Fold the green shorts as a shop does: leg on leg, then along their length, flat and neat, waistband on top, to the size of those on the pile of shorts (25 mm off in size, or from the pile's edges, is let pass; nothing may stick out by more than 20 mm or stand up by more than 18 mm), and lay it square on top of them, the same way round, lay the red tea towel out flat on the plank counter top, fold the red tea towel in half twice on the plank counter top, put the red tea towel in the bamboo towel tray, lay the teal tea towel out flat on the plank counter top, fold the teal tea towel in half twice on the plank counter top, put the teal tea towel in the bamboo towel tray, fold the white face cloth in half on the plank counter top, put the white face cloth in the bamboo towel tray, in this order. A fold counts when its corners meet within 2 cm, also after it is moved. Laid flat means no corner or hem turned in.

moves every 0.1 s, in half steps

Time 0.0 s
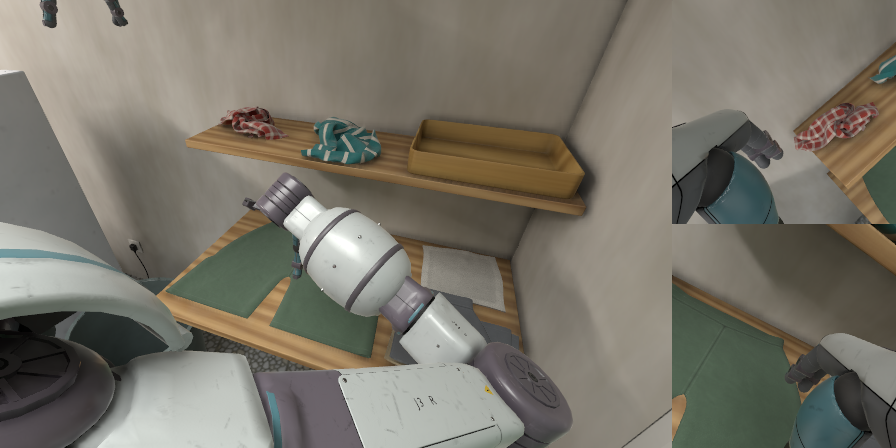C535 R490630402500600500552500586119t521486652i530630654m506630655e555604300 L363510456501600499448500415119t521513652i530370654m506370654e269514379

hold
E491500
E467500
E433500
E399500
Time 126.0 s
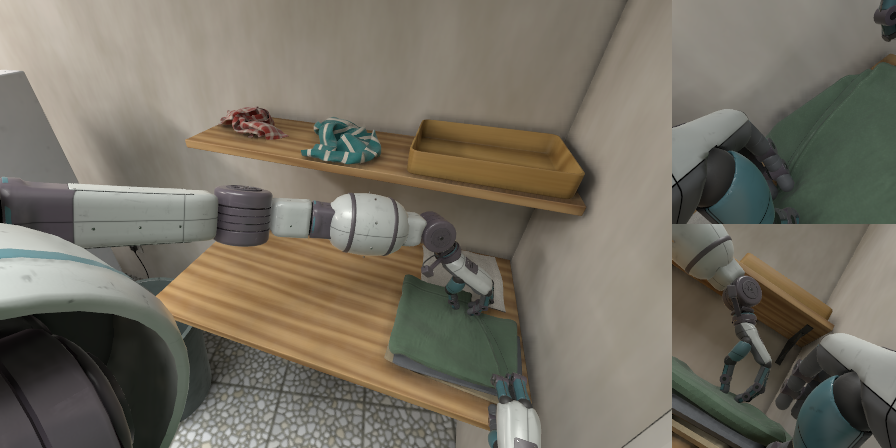C535 R587661330527556578518417553037t521529653i530587655m505587654e472660220 L591666392506599509406503533022t521462652i530420654m506419655e454590386

Lt500509501i500494501m500498500
L500502500i500495501
Lt501506501
Lt500508501i500493501m500497500
Lt500508501
L501502498i500493501
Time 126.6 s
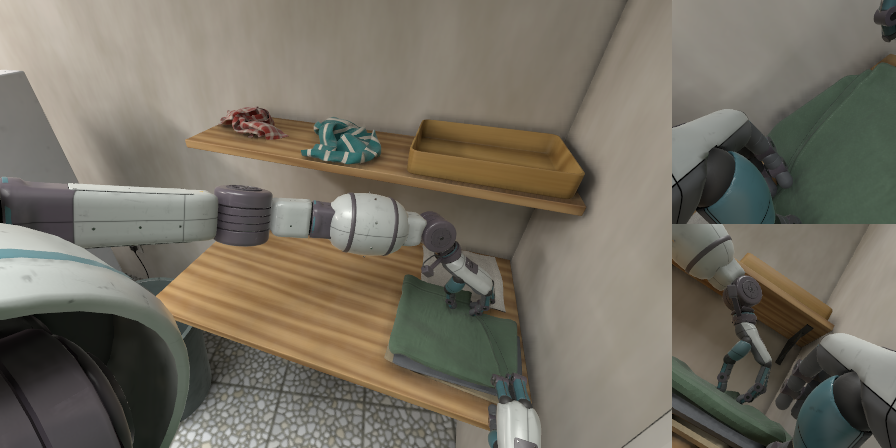C535 R587661330527556578518417553037t521529653i530587655m505587654e472660220 L591666392506599509406502533033t521469653i530416655m506415655e454590386

Lt500507501i500493501
Lt501507500i501491500m500498500
L503504500t501506500
Li501492500
Lt501503501
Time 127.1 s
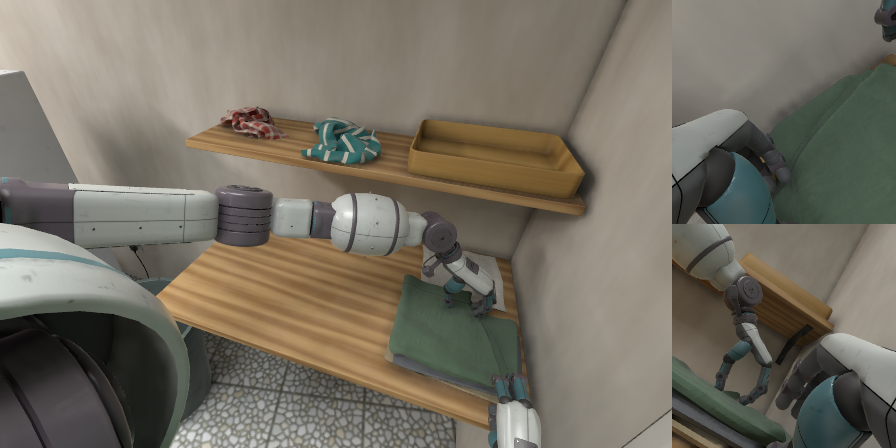C535 R587661330527556578518417553037t521529653i530587655m505587654e472660220 L591666392506599509406502533044t521475653i530410654m506412655e454590385

Lt501505501i500493501m500497500
L501504498t501504500
Lt501506500i499495500m500496500
Li500497500
Lt501507500i500496500m500496500
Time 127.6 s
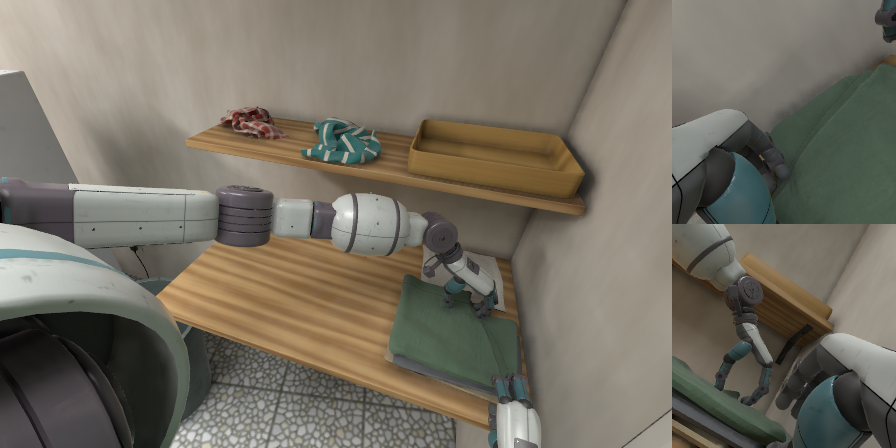C535 R587661330527556578518417553037t521529653i530587655m505587654e472660220 L591666392506599509406502533052t521478653i530403655m506408655e455590385

L503504500i500498500
Lt501509500i500496500m500496500
Lt501509500
L500504500t501509500i500496500m500496500
Lt501508500
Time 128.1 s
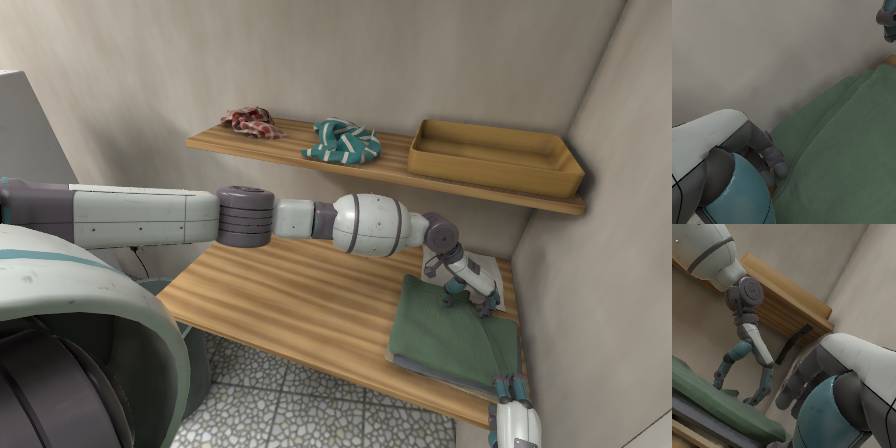C535 R587661330527556578518417553037t521529653i530587655m505587654e472660220 L592666392506599509406502533063t521484653i530399655m505403655e455590384

Li500501500
Lt501504500
Lt501497500i500501500m500502499
L500504500t501492500i500503500m500503499
Lt501488499i500505499m500504499
Lt501489500
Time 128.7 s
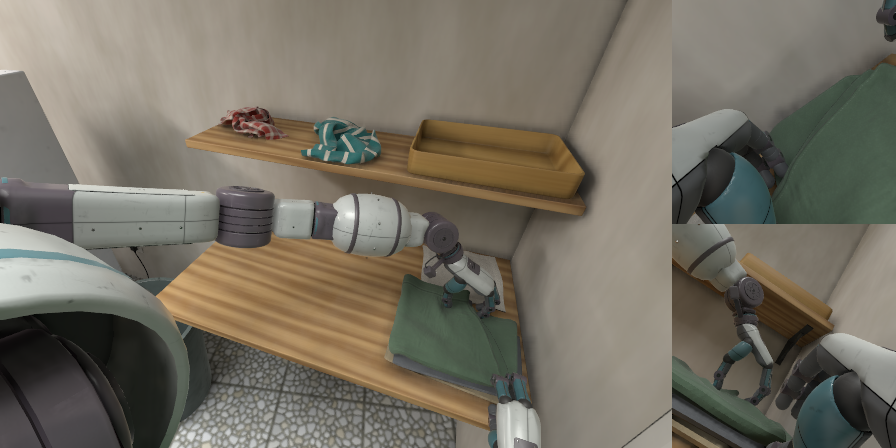C535 R587661330527556578518417553037t521529653i530587655m505587654e472660220 L592666392505599509406502533058t521481653i530402654m505404654e455590384

Li500503500m500503500
L503500500t500498500
L501496498m500502501
L503490497
L500484497m500502500
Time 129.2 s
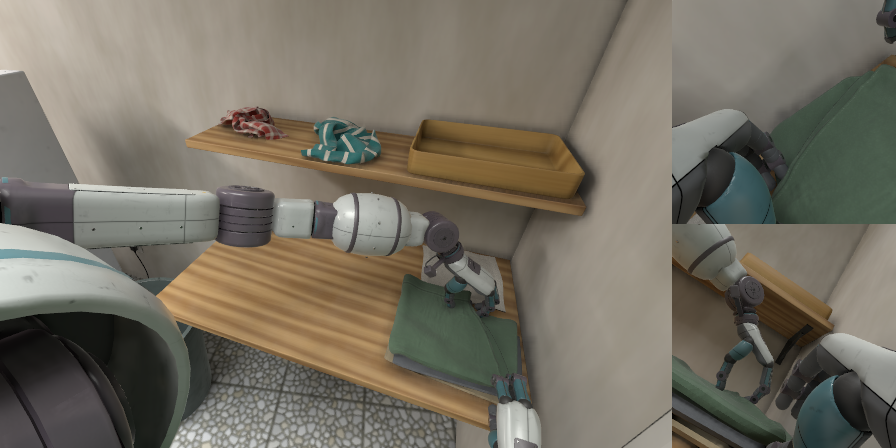C535 R587662330527556578518417553037t521529653i530587655m505587654e472660220 L592665392505599509406502533050t521476653i530404654m506407654e455589385

L500478497501500498500m500501500
L497476495505500497500t500502500m500499500e487484526
L495474491508500496500i500501500m500498500e482482532
L492474488511500496500t500502501m500497500
L490478484511500496500t500499501i500502500m500501500
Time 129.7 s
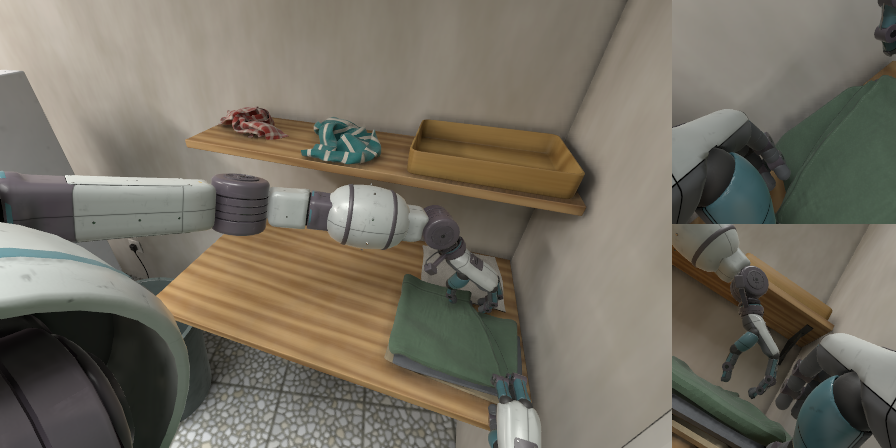C535 R587662330527556578518417553037t521529653i530587655m505587654e472660220 L591659390508599515406503533052t521478653i530405654m506406654e451586391

L488478483512500494500i500501500m500501500
L486478479514500496500t501493499i500504500m500503500
L485478477513500497500t500498500i500502500
L483480476511500496500t500496500i500504500m500504500
L482484478511500496500t500498500i500502500m500501500
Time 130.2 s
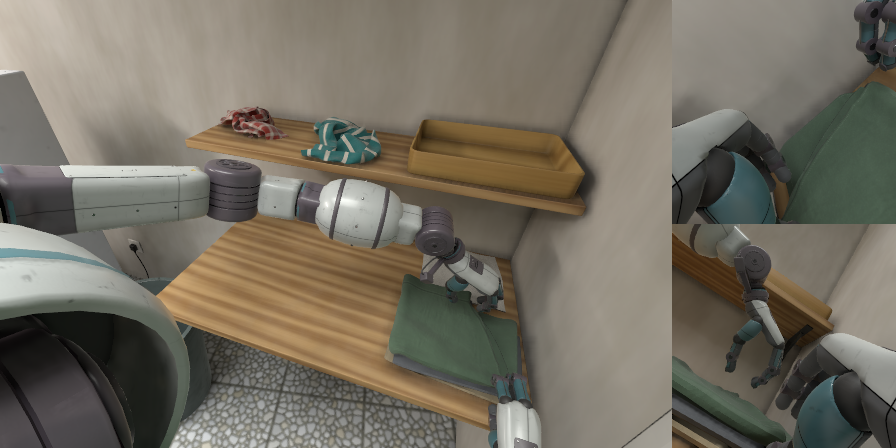C535 R587661330527556578518417553037t521529653i530587655m505587654e472660220 L587653386512596526406503533044t522474653i530409654m506410654e446582399

L484488479508502496500t500501500i500499500
L487492484507500498500t500498500i500502500m500503500
L490496490t500496500i500503500m500502500
L496498492503500500500t499500500i500499500m500501500
Lt499500500i500501500m500501500
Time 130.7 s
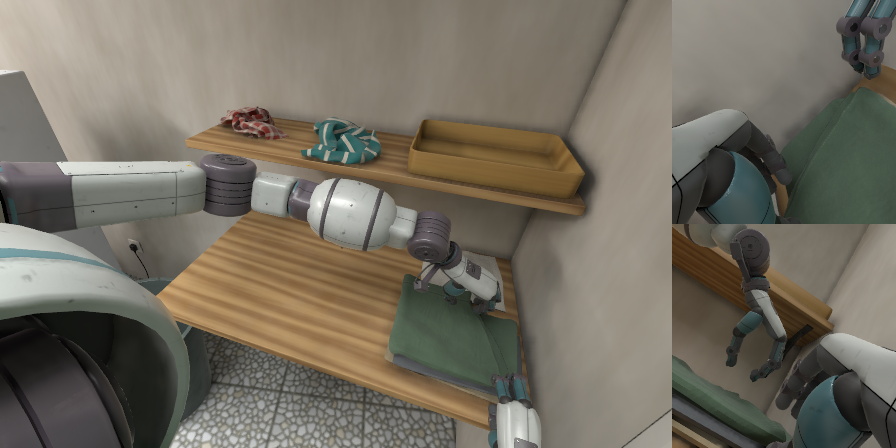C535 R587661330527556578518417553037t521529653i530587655m505587654e472660220 L584651382514594532406503533038t522470653i530411654m506412654e443581402

Li500502500
hold
L497500500t500499500i500501500
R500496500t500501500i500499500 L493500497497498500500
R500492500497500500500t500502500i500498500m500498500 L485500493494494501500t500498500i500501500m500501500
